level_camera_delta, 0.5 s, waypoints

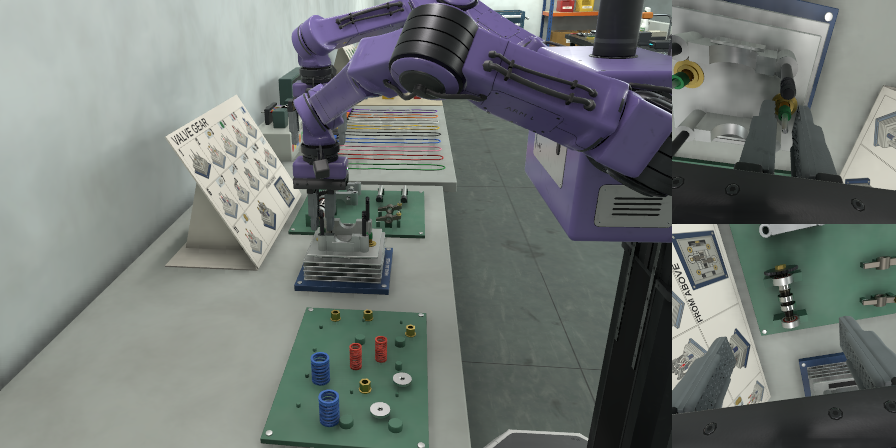R -47 307 1208, 0 100 0, 99 0 -14, 94. L -37 407 969, -1 100 0, -99 -1 14, 18. Base. Camera 496, -1 39 92, 100 3 0

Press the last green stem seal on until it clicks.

R499501500 L499507500500500500500 B500500500
